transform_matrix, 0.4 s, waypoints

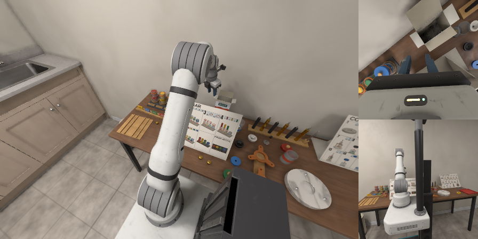R 48 -663 258, -15 -27 -95, -87 50 -1, 38. Base. Head -66 47. Camera -44 77 757, 28 -62 -73, -91 -41 0
matrix: -0.478 -0.866 -0.146 0.048 -0.823 0.499 -0.272 -0.663 0.309 -0.010 -0.951 0.258; gripper: 0.038
base: 0.000 0.000 0.000
head: -1.149 0.820

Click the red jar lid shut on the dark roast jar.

matrix: -0.477 -0.861 -0.175 -0.105 -0.807 0.508 -0.302 -0.646 0.349 -0.003 -0.937 0.250
head: -1.148 0.820
